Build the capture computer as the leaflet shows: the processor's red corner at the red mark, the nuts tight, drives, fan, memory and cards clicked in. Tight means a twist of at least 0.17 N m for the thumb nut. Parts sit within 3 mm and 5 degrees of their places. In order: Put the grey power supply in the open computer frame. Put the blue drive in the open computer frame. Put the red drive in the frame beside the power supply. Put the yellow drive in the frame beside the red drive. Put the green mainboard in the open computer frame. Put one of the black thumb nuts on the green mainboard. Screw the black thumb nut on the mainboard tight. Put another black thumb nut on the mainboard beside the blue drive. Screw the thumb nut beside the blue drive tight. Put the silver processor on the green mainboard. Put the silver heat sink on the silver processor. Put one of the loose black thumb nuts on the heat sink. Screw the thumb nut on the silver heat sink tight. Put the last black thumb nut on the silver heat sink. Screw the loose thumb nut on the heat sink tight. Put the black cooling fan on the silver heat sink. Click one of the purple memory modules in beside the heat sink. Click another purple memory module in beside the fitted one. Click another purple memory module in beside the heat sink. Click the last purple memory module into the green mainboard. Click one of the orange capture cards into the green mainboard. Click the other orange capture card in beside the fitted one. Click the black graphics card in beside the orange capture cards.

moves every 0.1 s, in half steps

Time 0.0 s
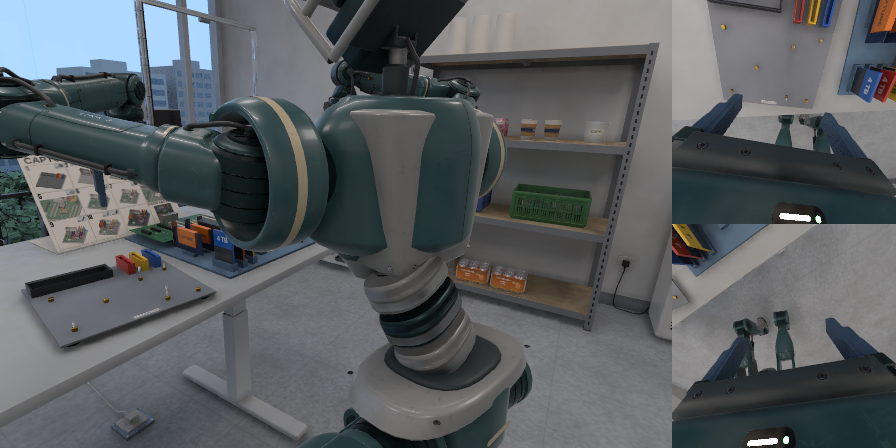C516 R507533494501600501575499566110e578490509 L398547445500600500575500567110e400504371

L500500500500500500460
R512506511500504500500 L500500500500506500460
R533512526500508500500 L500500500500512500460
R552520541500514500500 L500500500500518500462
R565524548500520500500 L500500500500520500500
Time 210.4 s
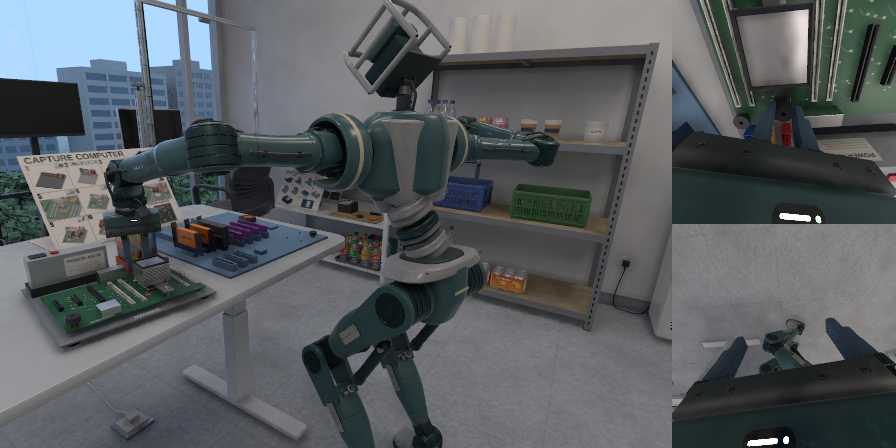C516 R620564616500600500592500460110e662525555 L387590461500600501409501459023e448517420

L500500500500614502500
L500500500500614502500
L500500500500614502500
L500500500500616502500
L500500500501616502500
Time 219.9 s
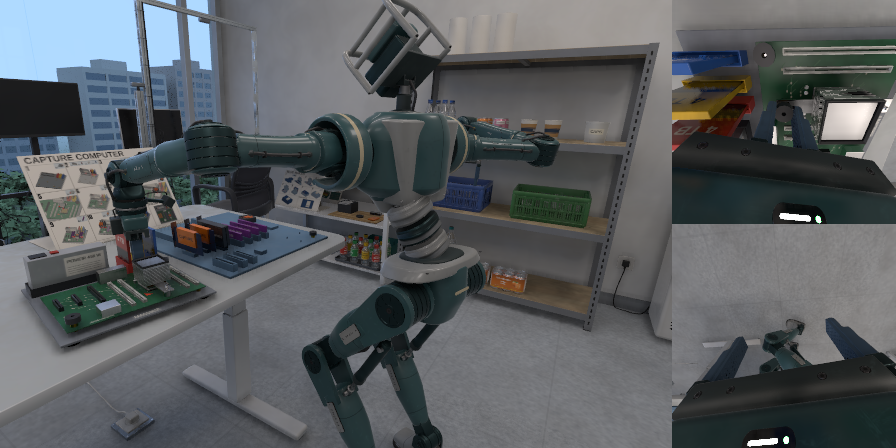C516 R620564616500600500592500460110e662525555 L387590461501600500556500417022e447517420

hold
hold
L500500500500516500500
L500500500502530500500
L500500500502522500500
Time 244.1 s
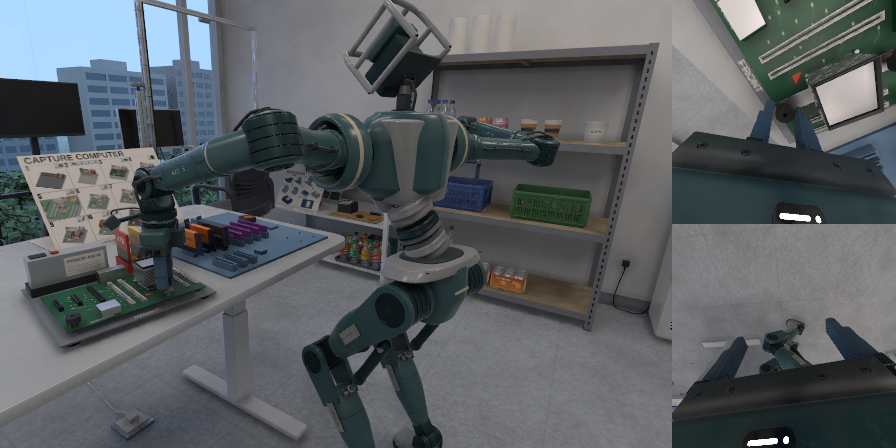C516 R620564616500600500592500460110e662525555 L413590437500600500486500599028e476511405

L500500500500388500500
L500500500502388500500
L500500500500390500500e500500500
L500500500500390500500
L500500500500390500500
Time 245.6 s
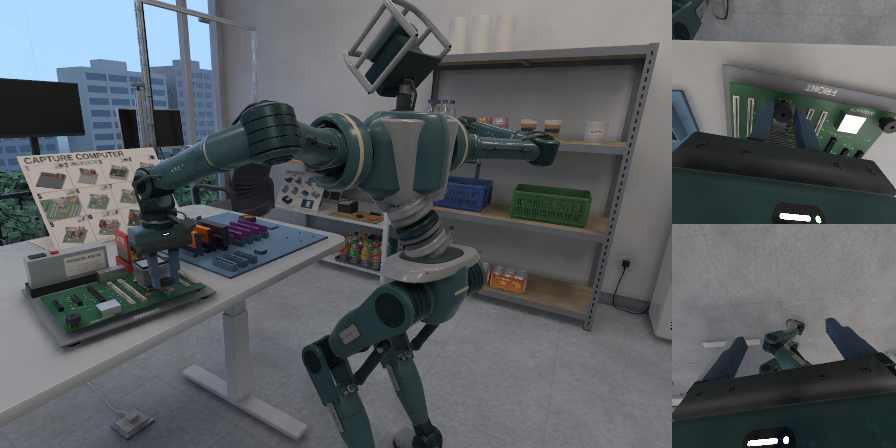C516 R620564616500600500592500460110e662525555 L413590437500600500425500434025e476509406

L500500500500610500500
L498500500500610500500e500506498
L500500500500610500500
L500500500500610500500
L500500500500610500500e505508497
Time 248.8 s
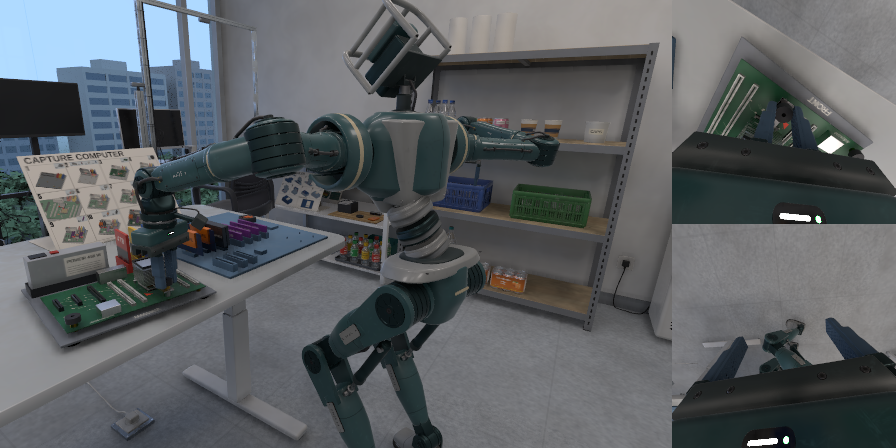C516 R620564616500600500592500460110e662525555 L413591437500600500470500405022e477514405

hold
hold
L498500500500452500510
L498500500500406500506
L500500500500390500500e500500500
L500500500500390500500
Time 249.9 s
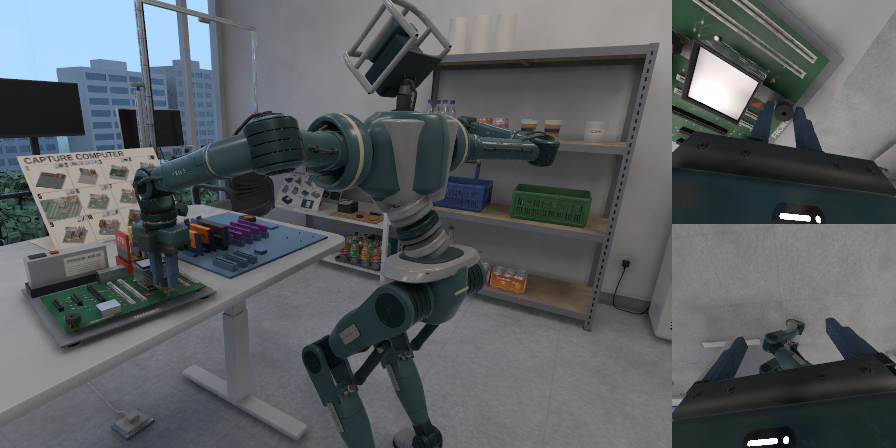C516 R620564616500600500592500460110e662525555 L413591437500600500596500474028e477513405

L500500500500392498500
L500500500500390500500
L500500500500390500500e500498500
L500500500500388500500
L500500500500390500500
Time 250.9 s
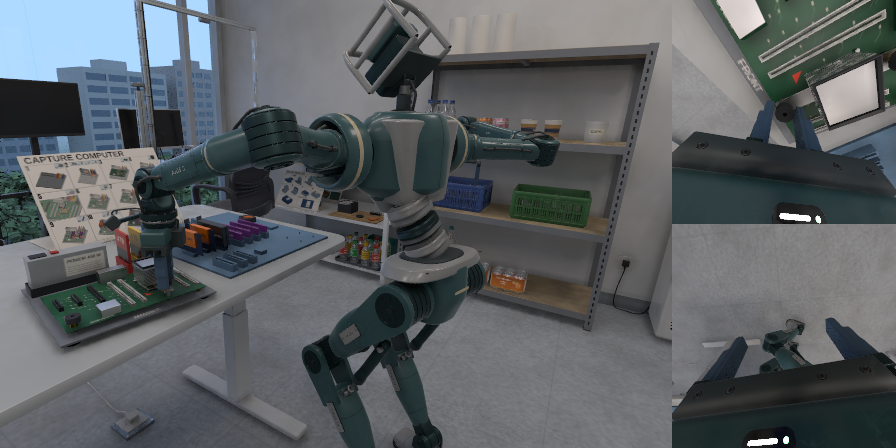C516 R620564616500600500592500460110e662525555 L413590437501600500475500597028e476511405

L500500500500390500500
L500500500500392500500e500498500
L500500500500390500500
L500500500500390500500
L500500500500390500500e498498501
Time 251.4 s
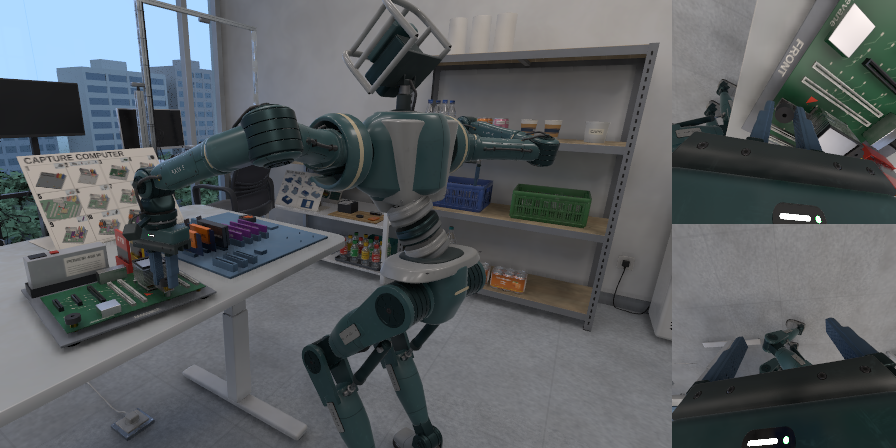C516 R620564616500600500592500460110e662525555 L413591437500600500404500527028e476509406

L500500500500390500500
L500500500500390500500
L500500500500388500500e500492502
L500500500500398500500
L500500500500436500500
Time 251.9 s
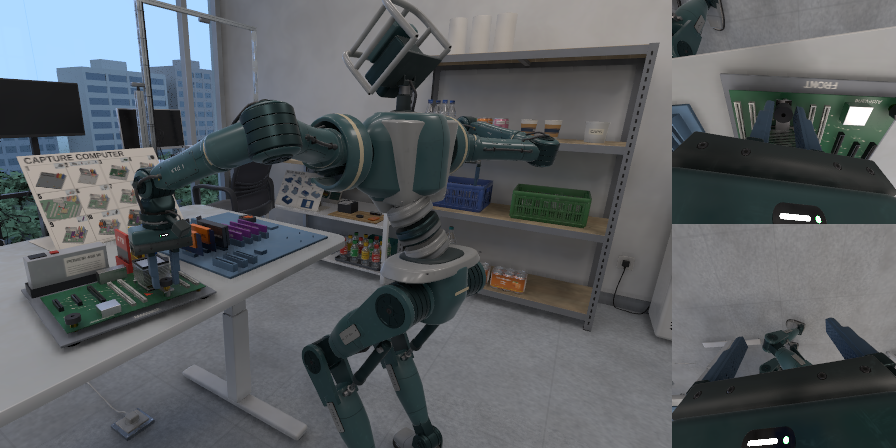C516 R620564616500600500592500460110e662525555 L413591437500600500427500432028e476508406

hold
hold
hold
L500500500500546500472e503510497
L500500500500592500500
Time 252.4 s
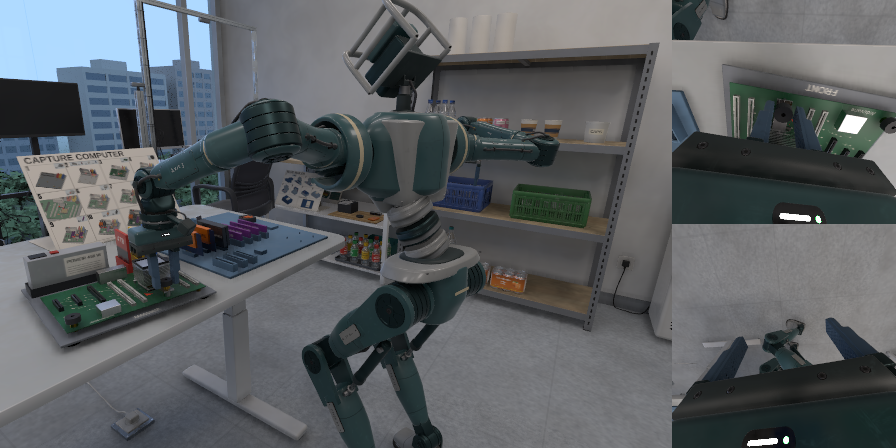C516 R620564616500600500592500460110e662525555 L413591437500600500431500428028e476508406

L500500500500610500500
L500500500500610500500
L500500500500610500500e503512497
L500500500500612500500
L500500500500610500500
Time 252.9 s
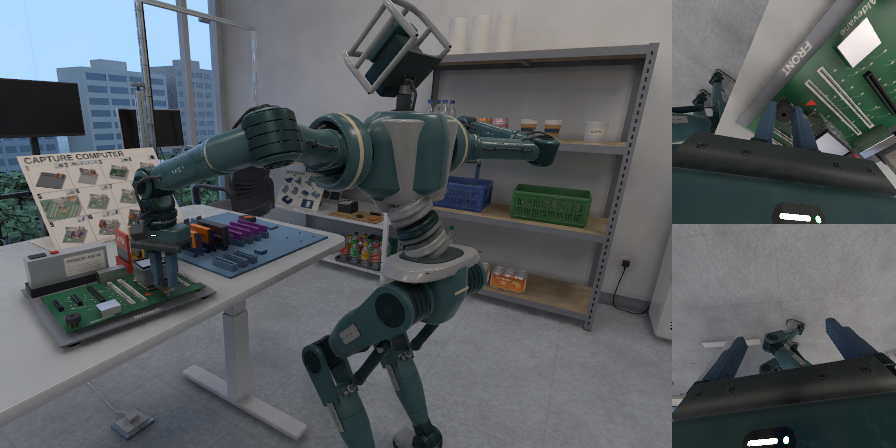C516 R620564616500600500592500460110e662525555 L413590437500600500405500532022e476510406

L500500498500610500500
L500500498500610500500e502506499
L500500498500610500500
L500500498500612500500
L500500498500610500500e502504499
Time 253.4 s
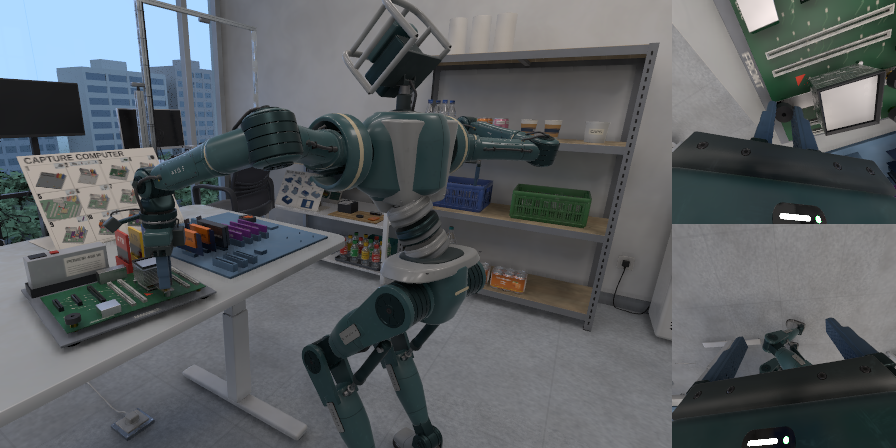C516 R620564616500600500592500460110e662525555 L413591437501600500481500598022e476511406

L500500498500608500500
L500500498500610500500e505508497
L500500498502610500500
L500500498502610500500
L500500498500612500500
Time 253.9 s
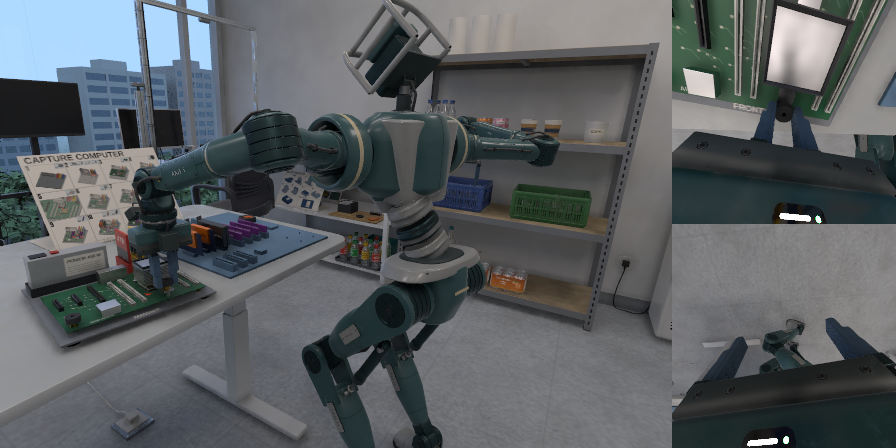C516 R620564616500600500592500460110e662525555 L413591438500600500575500566022e476512405

L500500498500612500500e502506499
L500500498500612500500
L500500498500608502500
L500500498500610502500e502508499
L500500498500610500500
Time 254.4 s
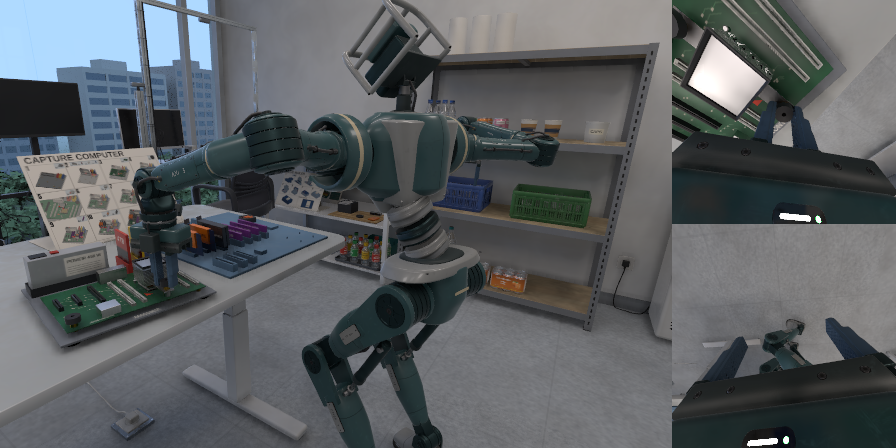C516 R620564616500600500592500460110e662525555 L413591438501600500595499467022e477513405

L500500498500610500500
L500500498500610500500
L500500498500610500500e502506499
L499500498502610500500
L499500498502608500500
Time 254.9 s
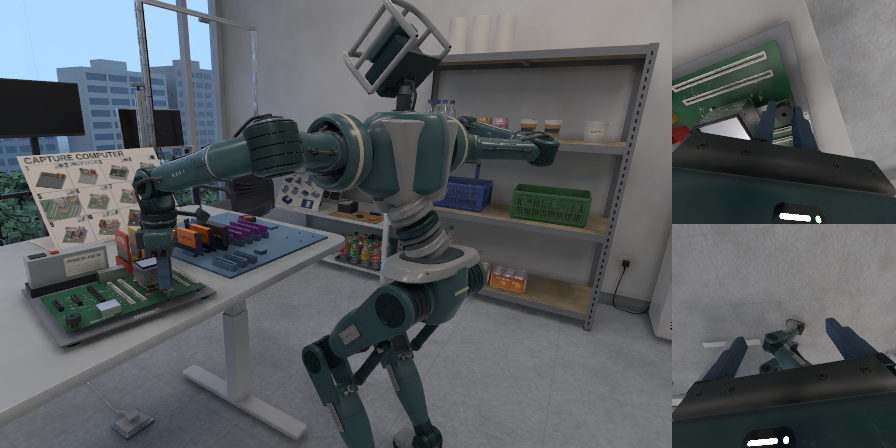C516 R620564616500600500592500460110e662525555 L413591438501600500519500402022e477514405

L499500498500602502500
L499500498500564502500e502508499
hold
L500500498500504500500
hold
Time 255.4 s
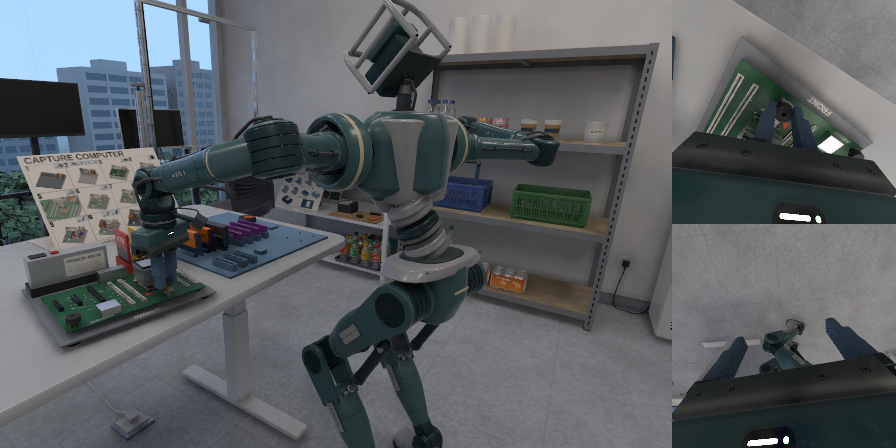C516 R620564616500600500592500460110e662525555 L413591437501600500470500405022e477515405

hold
L499500498500452500510
L499500498500406500506
L500500502500392500500
L500500502500390500500e500500500
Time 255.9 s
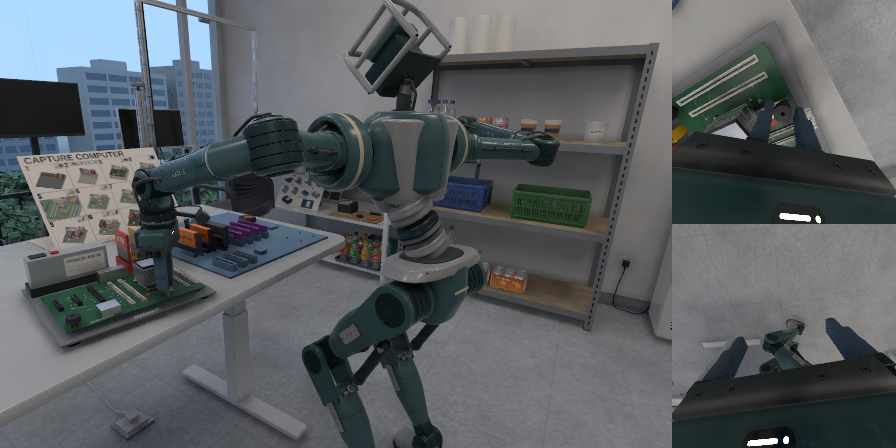C516 R620564616500600500592500460110e662525555 L413591437501600500525500403028e477513405

L500500500500390500500
L500500500500390500500
L500500500500392500500e500502500
L500500500500390500500
L500500500500390500500
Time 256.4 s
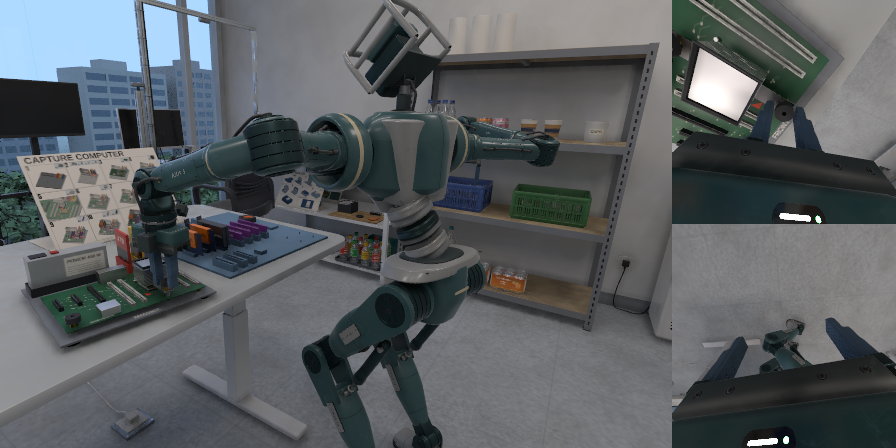C516 R620564616500600500592500460110e662525555 L413591437500600500596500473028e477513405

L502500500500390500500e502494500
L500500500500390500500
L500500500500390500500e500500500
L500500500500390498500
L500500500500390498500
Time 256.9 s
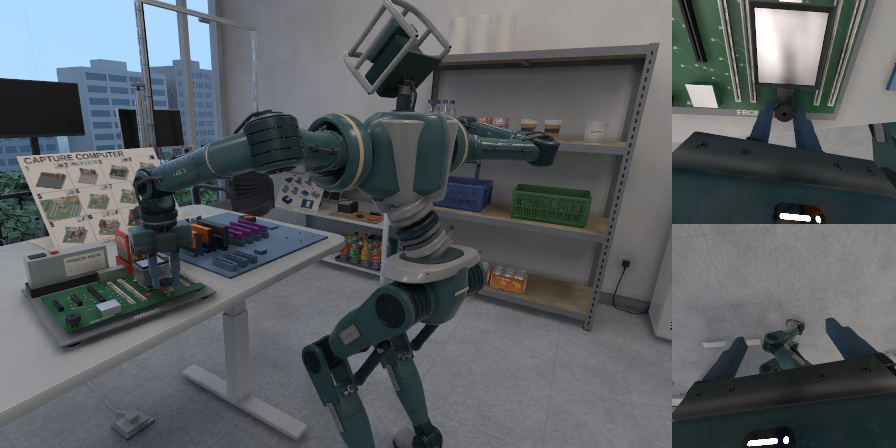C516 R620564616500600500592500460110e662525555 L413591437500600500572500569028e477512405

L500500500500390500500e498496501
L500500500500392500500
L500500500500392500500e500500500
L500500500500388500500
L500500502500390500500
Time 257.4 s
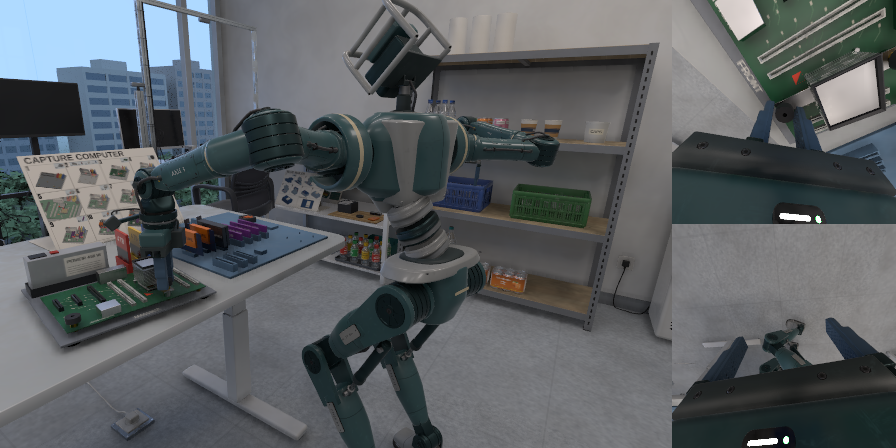C516 R620564616500600500592500460110e662525555 L413591437500600500477500597028e476511405

L500500500500390500500e500498500
L500500500502392500500
L500500500502390500500
L500500500500390500500e498496501
L500500500500390500500
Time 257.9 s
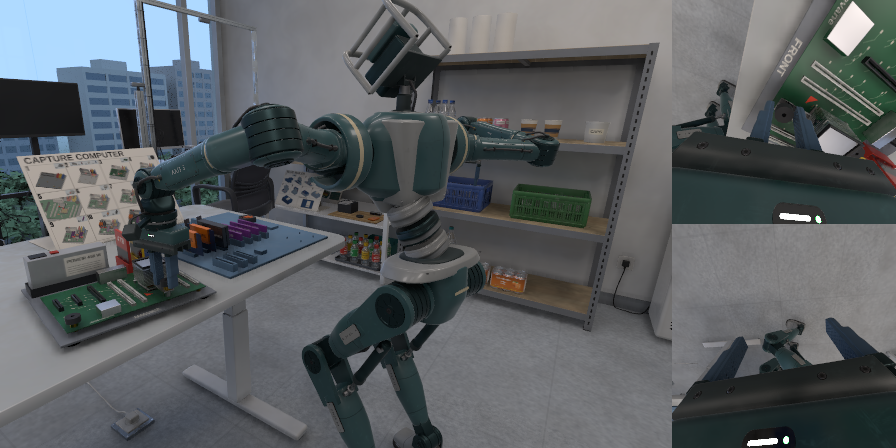C516 R620564616500600500592500460110e662525555 L413591437500600500404500528028e476510406

L500500500500390500500
L500500500500396498500e498498501
L500500500500438498500
L500500500500478500500
hold
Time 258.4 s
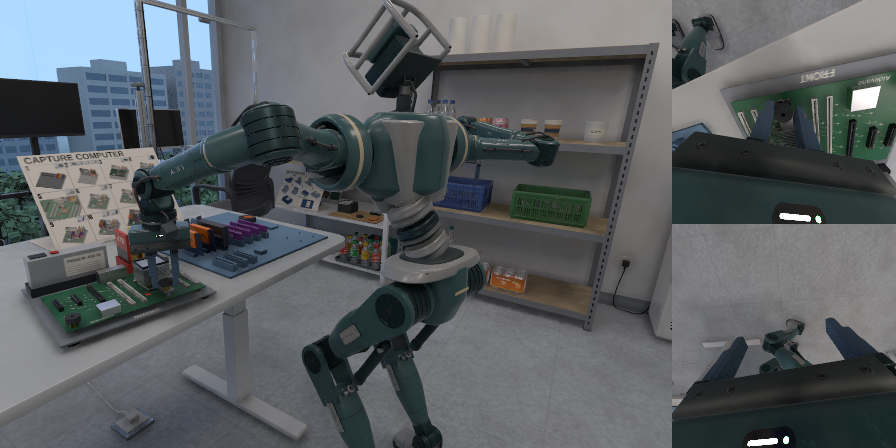C516 R620564616500600500592500460110e662525555 L413591437501600500409501460028e476509406

hold
L500500500500546500472
L500500500500592500500
L500500500500608500500e503510497
L500500500500608500500
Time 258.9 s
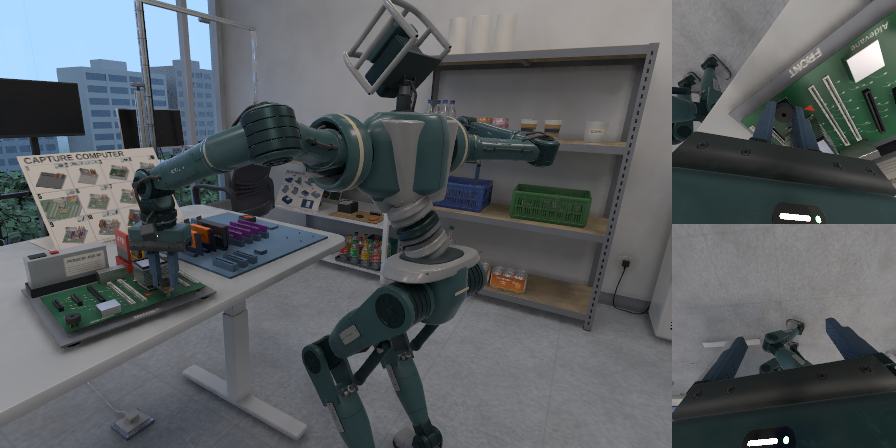C516 R620564616500600500592500460110e662525555 L413591437501600500401501513024e476510406

L500500500500608500500
L500500500500608502500
L500500500500608502500e505508497
L500500500500610500500
L500500500500610500500
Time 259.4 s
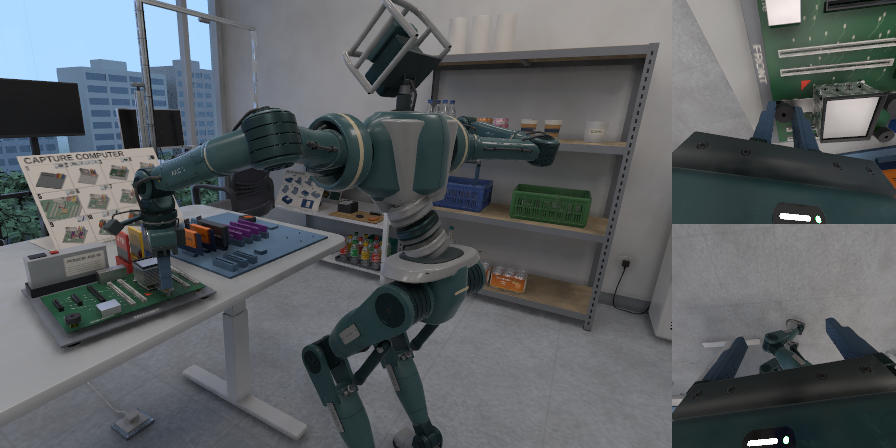C516 R620564616500600500592500460110e662525555 L413591437500600500450500587024e476511405

L502500499500608500500e500506500
L502500499500608500500
L502500499500608500500
L500500498500608500500e502506499
L500500498500608500500
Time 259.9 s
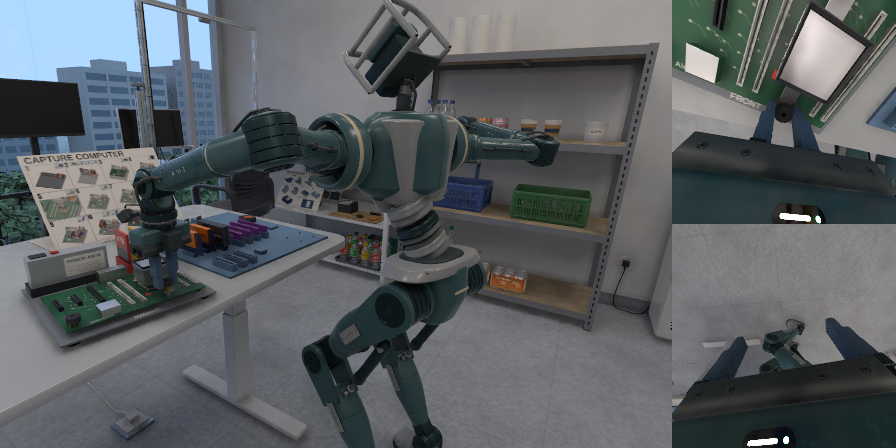C516 R620564616500600500592500460110e662525555 L413591438500600500558500582023e477512405

L500500498500606500500
L500500498500608500500e502504499
L500500498500608500500
L501500496500608500500
L501500496500608500500e502504499
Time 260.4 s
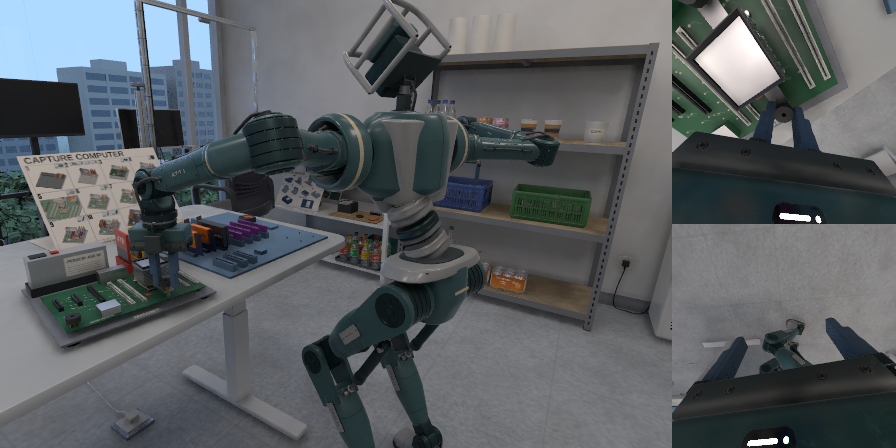C516 R620564616500600500592500460110e662525555 L413591438500600500600500493023e477513405

L501500496500608502500
L499500498500608502500
L500500500500472500500e500500500
hold
hold
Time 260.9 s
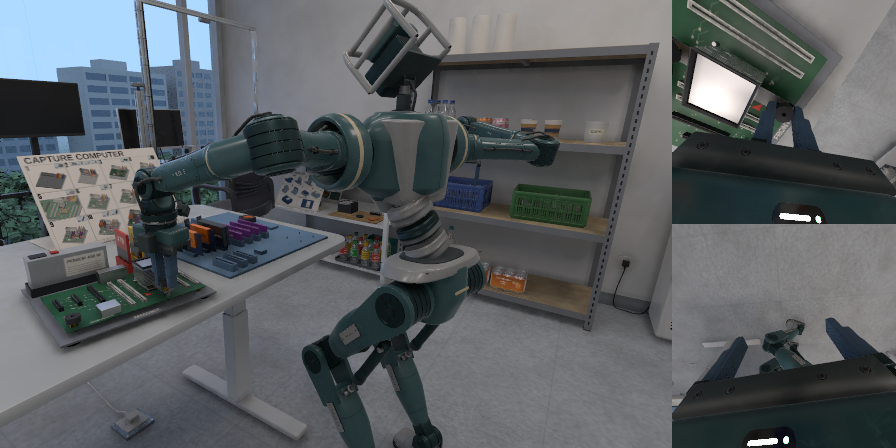C516 R620564616500600500592500460110e662525555 L413591438500600501591500459023e477513405

hold
hold
L500500500500520500500
L500500500500540500500
L500500500500550500500
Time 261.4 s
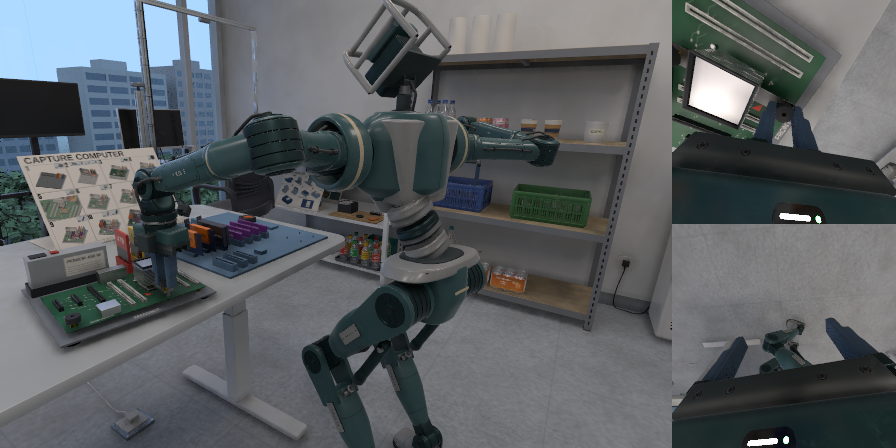C516 R620564616500600500592500460110e662525555 L413591438500600501588500452022e477513405

L500500500500546500500
L500500500500530500500
L500500500500512500500
hold
hold
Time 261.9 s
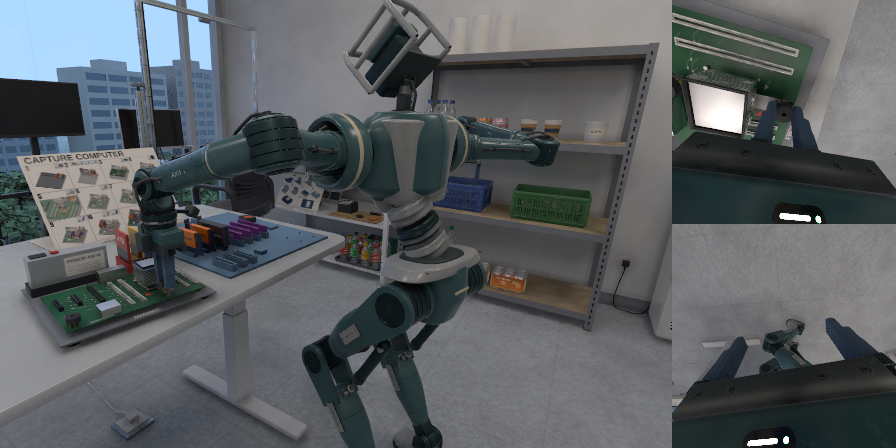C516 R620564616500600500592500460110e662525555 L413591438501600501576500435022e477513405

L500500500500502500510
L500500500500500500506
hold
L500496500
L500472500
